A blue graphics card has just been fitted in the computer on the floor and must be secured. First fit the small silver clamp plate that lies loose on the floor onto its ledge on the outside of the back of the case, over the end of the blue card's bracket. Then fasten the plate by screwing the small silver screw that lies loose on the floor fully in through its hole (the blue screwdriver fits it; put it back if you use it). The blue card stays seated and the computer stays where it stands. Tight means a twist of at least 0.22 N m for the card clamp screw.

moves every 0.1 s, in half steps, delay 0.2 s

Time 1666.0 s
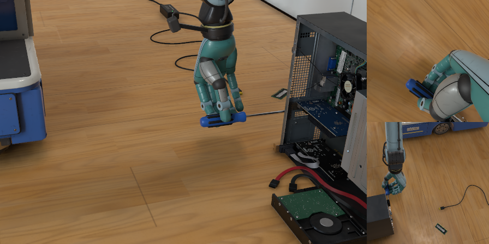C529 R524621480530575441474566571016t519539647i525573649m505574648r485570644l467573630e471460488

R506492494538502514500
R504494505532510508500
R501496517518516504500
R499500521497514498500
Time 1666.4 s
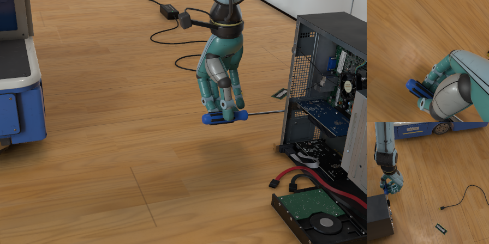C529 R524620479524585454468552579016t518539647i525573649m505574649r485570644l467573630e473459480

R499502516478510494500
R500502512466504491500
R501502510461500488500e492506563
R502506504471496487500
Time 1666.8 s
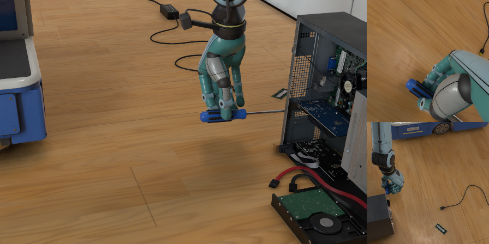C529 R523620481522585451473553580016t518539647i525573649m505574649r485570644l467573630e474459484

R502510497483492485500
hold
hold
hold
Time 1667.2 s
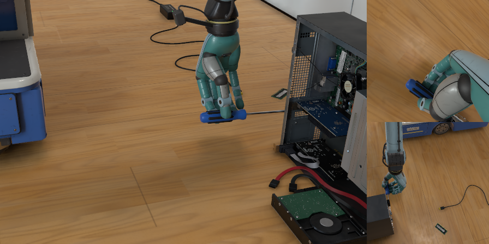C529 R524621480528575440476566571016t518539647i525573649m505574649r485570644l467573630e472460489

Rt500522492
hold
hold
R504490500498500503500
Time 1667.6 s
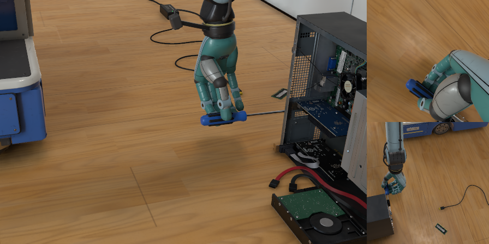C529 R524622480530574440476566571016t518539647i525573649m505574649r485570644l467573630e471460489

R507484500499500509500
R506482499510500514500
R507484497524502515500
R506488494535502515500
R506494494540502511500
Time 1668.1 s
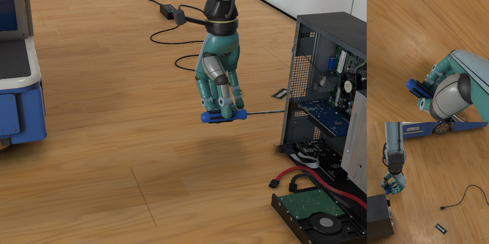C529 R524620480526578443472563573016t518539647i525573648m505574649r485570644l467573630e473459487

R505510496536500499500
R502524497524500484500
R499528497502500478500
R500520500482500480500
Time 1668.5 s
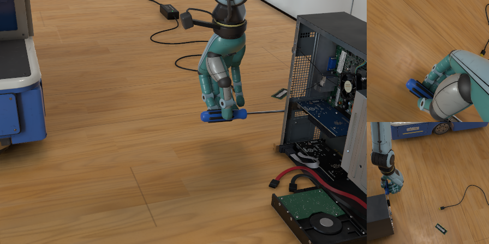C529 R524621480524588458471548583016t518539647i525573649m505574649r485570644l467573630e473459479

R502508501474500484500
R502502504474500489500e532484543
R501500506479500492500e531486538
R500500507483502494500
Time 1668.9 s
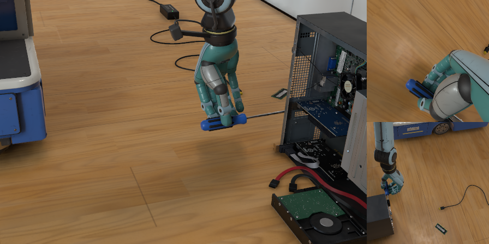C529 R524623479532581450476558578016t518539647i525573648m505574649r485570644l467573630e474459483

R503498507484502495500
R506486506483502504500e511492528
R507472504488502516500e517484522
R508468502499502521500
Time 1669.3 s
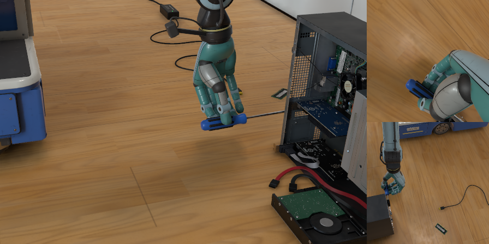C529 R524623480533575443478565573016t518539647i525573648m505574649r485570644l467573630e476459488

R507474500513502520500
R507484497527502517500
R506490494537502513500
R505498491537498509500
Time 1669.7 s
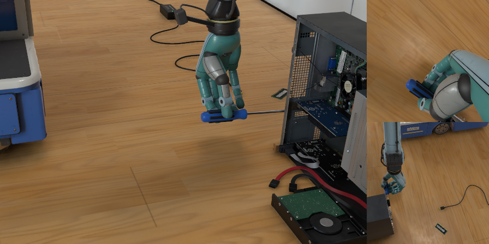C529 R524619480525580445472561574016t518539647i525573648m505574649r485570644l467573630e479456487

R507506485529492499500
R505512484511490490500
R503512488490492486500
R502508497476494485500
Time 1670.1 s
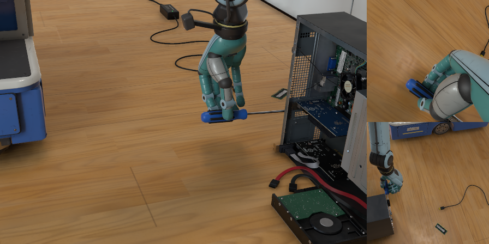C529 R524620479523588458468548582016t518539647i525573648m505574649r485570644l467573630e480456480

R502504504471498487500
R501502506472498488500
R502500508476500490500
R502500513482506491500
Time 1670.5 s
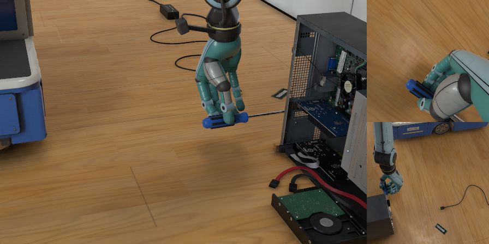C529 R524621478531580448470560574016t518539647i525573648m505574649r485570644l467573630e480456484

R500500519490510494500
R501498517495512497500
R502498513
hold
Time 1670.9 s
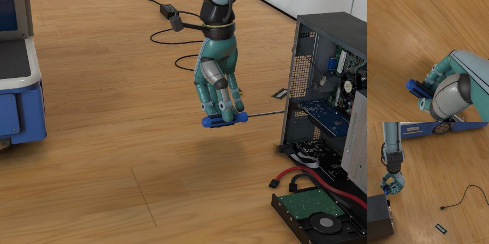C529 R524622479532575441475566570016t518539647i525573648m505574649r485570644l467573630e479457489

hold
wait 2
R500498500
R497498498
R495498497
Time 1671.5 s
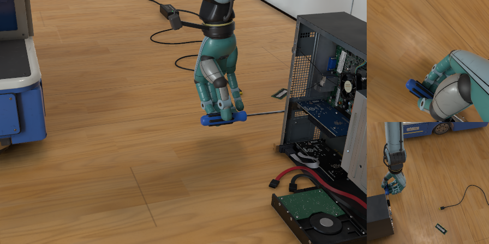C529 R524622480530574440476566571016t518539647i525573648m505574649r485570644l467573630e479457490

hold
hold
hold
hold
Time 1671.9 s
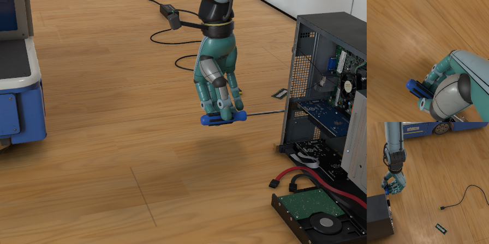C529 R523621480531574441476567571016t518539647i525573648m505574649r485570644l467573630e479457490

hold
hold
R499500502
R501500503
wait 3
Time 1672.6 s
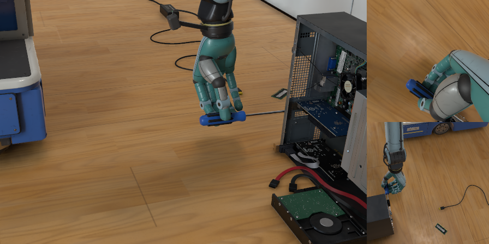C529 R523622480531574440476567571016t518539647i525573648m505574649r485570644l467573630e478457490

R499500502
R501500503
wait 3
R499498502
hold
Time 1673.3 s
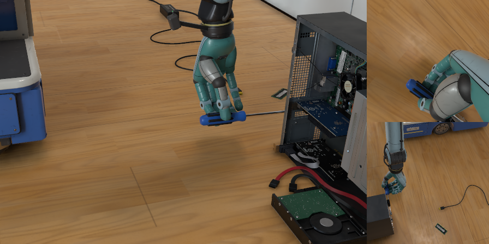C529 R523622480531574440476567571016t518539647i525573648m505574649r485570644l467573630e478457490

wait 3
R504500500
R508500502
Rt502522492
R506498501
hold
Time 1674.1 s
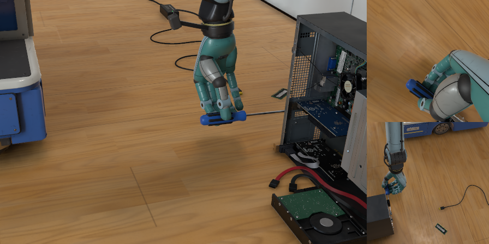C529 R523622481530574440476567571016t518539647i525573648m505574649r485570644l467573630e478457490

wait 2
Re489504498
Re480508497
Re472512497
Re468514494
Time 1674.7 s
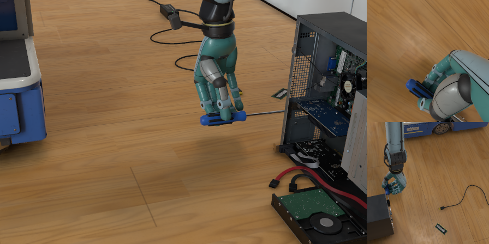C529 R523622481530574440476567571016t518539647i525573648m505574649r485570644l467573630e477458490

Re465514495
Re461516495
Re459518494
Re457522494
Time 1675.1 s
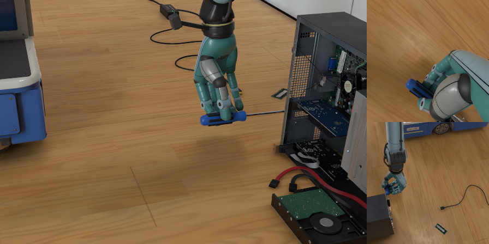C529 R523622481530574440476566571016t518539647i525573648m505574649r485570644l467573630e472460490

Re455524493
Re452526494
R504496500500500500500e454524495
R505490503500502504500e469518500
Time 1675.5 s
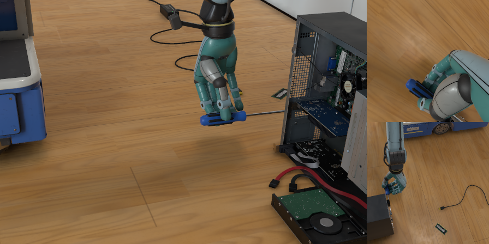C529 R523622481530574440476566571016t518539647i525573648m505574649r485570644l467573630e466463489

R506484506500504507500
R505482503512504512500
R506486499525504513500
R506490494537502513500
